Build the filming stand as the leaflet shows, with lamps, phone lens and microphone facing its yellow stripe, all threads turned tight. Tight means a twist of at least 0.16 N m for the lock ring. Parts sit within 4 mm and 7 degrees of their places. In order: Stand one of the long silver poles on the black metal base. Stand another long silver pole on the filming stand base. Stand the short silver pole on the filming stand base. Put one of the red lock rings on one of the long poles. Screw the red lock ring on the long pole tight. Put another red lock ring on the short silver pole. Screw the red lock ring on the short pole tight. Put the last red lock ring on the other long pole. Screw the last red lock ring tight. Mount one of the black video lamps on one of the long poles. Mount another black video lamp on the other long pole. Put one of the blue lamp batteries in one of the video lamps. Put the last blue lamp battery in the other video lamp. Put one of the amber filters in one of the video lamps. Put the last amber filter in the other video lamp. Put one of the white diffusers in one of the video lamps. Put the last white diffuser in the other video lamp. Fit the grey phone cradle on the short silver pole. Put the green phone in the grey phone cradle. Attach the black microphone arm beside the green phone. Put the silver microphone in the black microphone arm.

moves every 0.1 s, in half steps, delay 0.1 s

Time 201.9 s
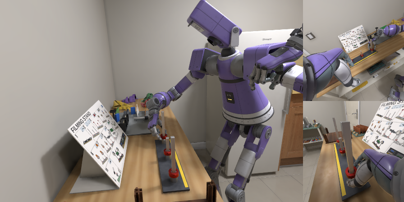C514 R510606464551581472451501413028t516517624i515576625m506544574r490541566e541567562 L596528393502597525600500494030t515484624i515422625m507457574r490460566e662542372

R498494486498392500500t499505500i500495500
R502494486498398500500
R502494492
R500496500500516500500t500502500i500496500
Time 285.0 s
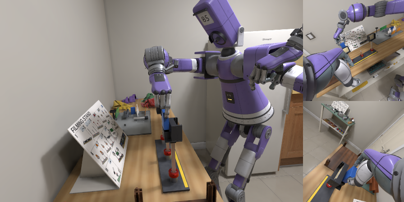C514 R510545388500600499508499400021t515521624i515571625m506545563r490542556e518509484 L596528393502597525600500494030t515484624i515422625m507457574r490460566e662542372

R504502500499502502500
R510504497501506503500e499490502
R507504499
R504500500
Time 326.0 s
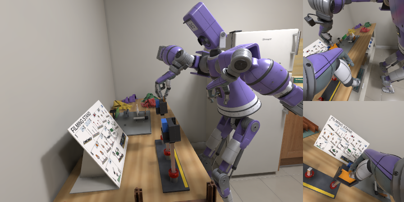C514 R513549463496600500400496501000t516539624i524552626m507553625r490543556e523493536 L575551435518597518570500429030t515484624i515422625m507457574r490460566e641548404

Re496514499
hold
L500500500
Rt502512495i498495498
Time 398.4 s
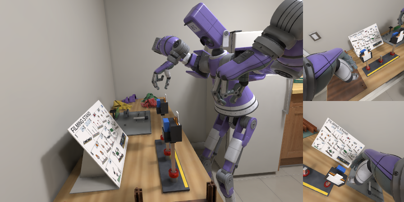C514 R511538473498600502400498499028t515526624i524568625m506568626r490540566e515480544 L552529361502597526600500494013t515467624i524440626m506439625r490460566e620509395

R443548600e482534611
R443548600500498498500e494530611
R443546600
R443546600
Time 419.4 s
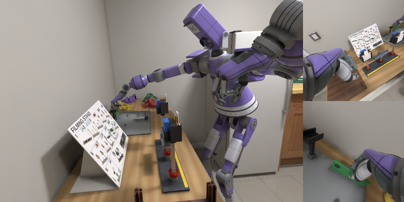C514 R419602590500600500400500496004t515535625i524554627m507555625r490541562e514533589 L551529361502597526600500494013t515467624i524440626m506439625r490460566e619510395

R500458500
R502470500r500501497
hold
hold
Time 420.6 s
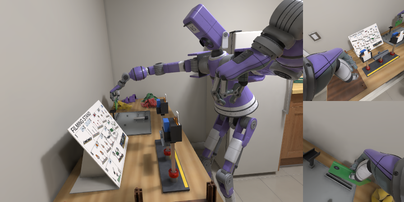C514 R419577590500600500400500496004t515535625i524553626m507555626r490542557e517520598 L551529362502597526600500494013t515467624i524440626m506439625r490460566e619510395

R520412465e514460521
R530424449e514464521
R541440427498502500500e516474522
R550454415t504514495i498491496r500501499e516482520
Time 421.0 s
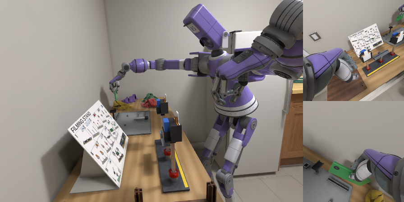C514 R423559583500600500400500496004t515535625i524553626m507555626r490542557e520511603 L551529362502597526600500494013t515467624i524440626m506439625r490460566e619510395

R556464402
R557470398498502500500
R561474393
R560474394
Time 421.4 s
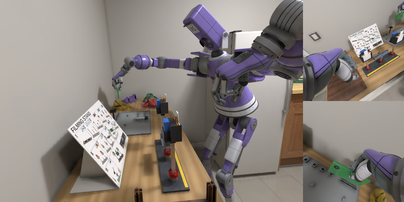C514 R434551563499600499400499498004t515535625i524553626m507555626r490543556e522509606 L551529362502597526600500494013t515467624i524440626m506439625r490460566e619510395

R560476394498500498500e483480474
R560476394498502498500e481474467
R560476394498502500500
R560476394498502500500
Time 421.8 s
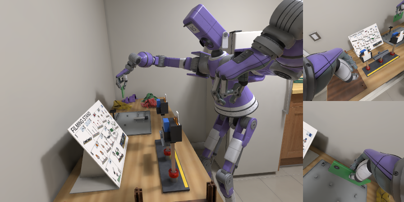C514 R447545541499600498400499499004t515535625i525553626m507555626r490543556e519505601 L551529361502597526600500494013t515467624i524440626m506439625r490460566e619510395

R561474393
R560474396498502498500
R560474394e479470430
R560474394498502500500e479470426
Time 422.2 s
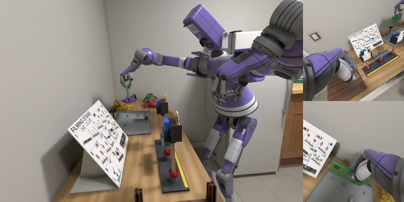C514 R459540519499600497400499501004t515535625i525553626m507555626r490543556e514501590 L551529361502597526600500494013t515467624i524440626m506439625r490460566e619510395

R560476394e483470418
R560476394e486474413
R557474398498500500500e493472410
R560474394496502499500t504514496i497490496m499495497e499472403
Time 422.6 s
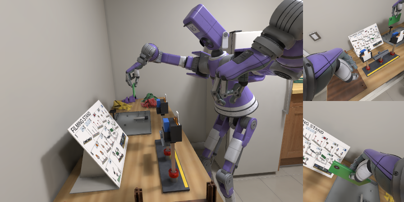C514 R472535496499600496400499502004t515535625i525553626m507555626r490543556e510495572 L551529361502597526600500494013t515467624i524440626m506439625r490460566e619510395

R562474395e504476397
R560474396e512476398
R559478398498502500500e518482398
R560474396e529478396
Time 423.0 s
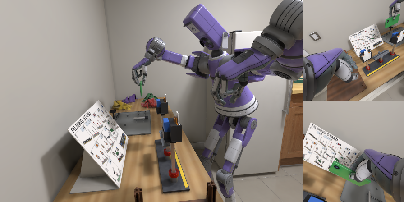C514 R485530474499600495400500503004t515535625i524553626m506555625r490543556e511490551 L551529361502597526600500494013t515467624i524440626m506439625r490460566e619510395

R562476395
R559476398498500502500
R556484404498502502500
R550494411
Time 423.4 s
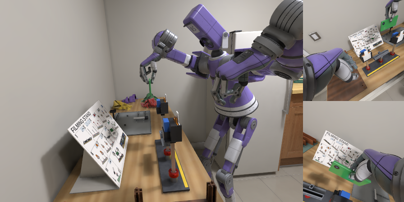C514 R497525452499600494400500504004t516535625i524553626m506555625r490543556e518486529 L551529361502597526600500494013t515467624i524440626m506439625r490460566e619510395

R546506420e550504421
R540518431498500500500e545508434
R532530446
R526542457498502502500
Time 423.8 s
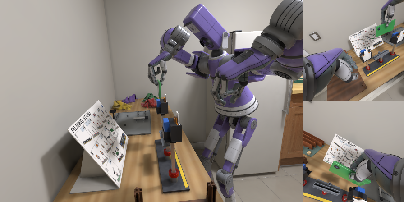C514 R507526434499600493400500505004t516535625i524553626m506555625r490543556e528487512 L551529361502597526600500494013t515467624i524440626m506439625r490460566e619510395

R519556467
R511566478
R505580487
R503586497i497489496m500496499
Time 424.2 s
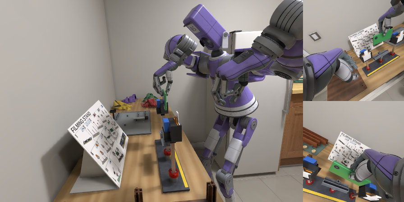C514 R511537427499600493400499506004t516535625i524553626m506555625r490543556e532494505 L551529361502597526600500494013t515467624i524440626m506439625r490460566e619510395

R502594500e484562499
R500588502e484574499
R500578500
R500556500
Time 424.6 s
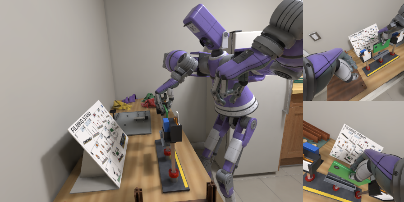C514 R512557426499600492400499506004t516535625i524553626m506555626r490543556e529507504 L551529361502597526600500494013t515467624i524440626m506439625r490460566e619510395

R500528500
hold
R500500500
hold
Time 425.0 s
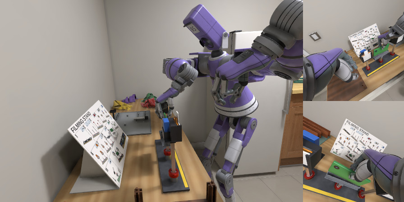C514 R512564426498600492400499506004t516535625i524553626m506555626r490543556e529512504 L551529361502597526600500494013t515467624i524440626m506439625r490460566e619510395

hold
R502500500503496497500
R502502498505492495500
R500502498505494497500
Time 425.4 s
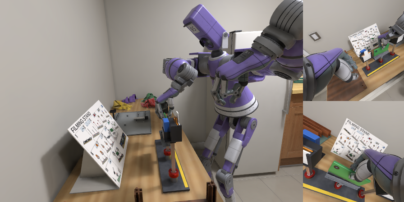C514 R512565426500600494400500504004t516535625i524553626m506555626r490543556e529512504 L551529361502597526600500494013t515467624i524440626m506439625r490460566e619510395

R500500500502498498500
hold
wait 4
R500502500
R500506500
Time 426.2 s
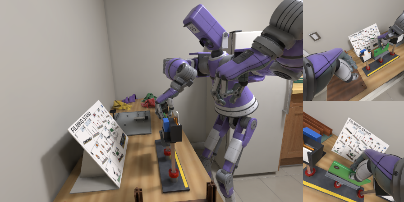C514 R512565426501600495400501502004t516535625i524553626m506555626r490543556e529512503 L551529361502597526600500494013t515467624i524440626m506439625r490460566e619510395

R500508500
R500506500
R500504502
R499502504500502500500
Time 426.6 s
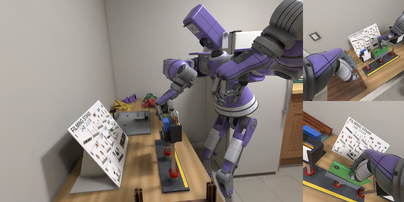C514 R512566426501600495400501502004t516535625i524553626m506555626r490543556e529513503 L551529361502597526600500494013t515467624i524440626m506439625r490460566e619510395

R499502504502502500500
R500502502504502501500
R500504498506500499500
R501506496508500500500
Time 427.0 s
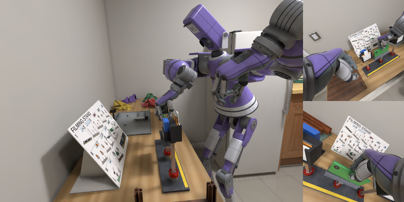C514 R512567427501600497400501504004t516535625i524553626m506555626r490543556e529514503 L551529361502597526600500494013t515467624i524440626m506439625r490460566e619510395

R501508496508500502500e515514487
R503508497e510518490
R502508498502500502500
R502508498
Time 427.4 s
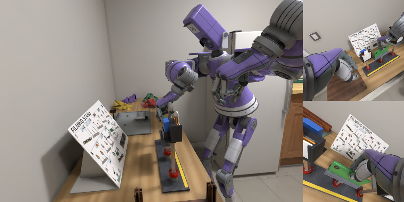C514 R512569426501600501400501504004t516535625i524553626m506555626r490543556e532516500 L551529361502597526600500494013t515467624i524440626m506439625r490460566e619510395

R502512498
R502510498500500502500
R504508499
R504508499500500502500
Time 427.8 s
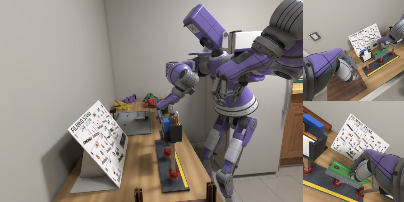C514 R512571426499600502400499504004t516535625i524553626m506555626r490543556e532517500 L551529361502597526600500494013t515467624i524440626m506439625r490460566e619510395

hold
hold
hold
R500500500t502507498i498495498m500498499
Rt500499500i500499500m500499500
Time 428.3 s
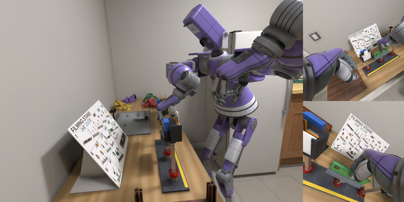C514 R513572426498600501400498504004t516535625i524553626m506555626r490543556e533518500 L551529361502597526600500494013t515467624i524440626m506439625r490460566e619510395

Ri500501500m500501500
Rt500499500i500502500m500502500
Rt500499500i500503500m500503500
Rt500498500i500503500m500503500
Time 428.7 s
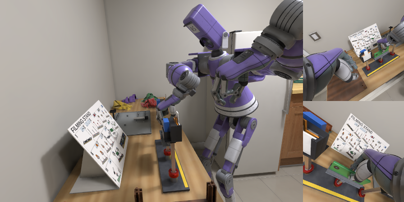C514 R513572426498600501400498504007t515533625i524554626m506556626r490543556e533518500 L551529361502597526600500494013t515467624i524440626m506439625r490460566e619510395

Rt500495499i500512500m500506499r500498504
Rt500498500i500509500r500497506
Rt500500499i499505499r500498507
Rr500499506
